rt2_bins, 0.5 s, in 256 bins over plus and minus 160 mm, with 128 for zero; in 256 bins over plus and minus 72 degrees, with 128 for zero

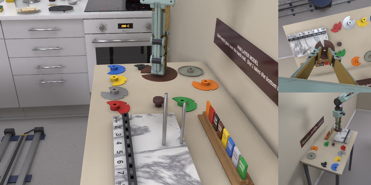R 859 -73 1086, 0 1 -100, 29 96 1, 29. Base. Camera 779 -788 1377, 3 88 -47, 100 -4 0

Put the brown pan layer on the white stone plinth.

0 132 47 143 128 128 125 229 128 128 128
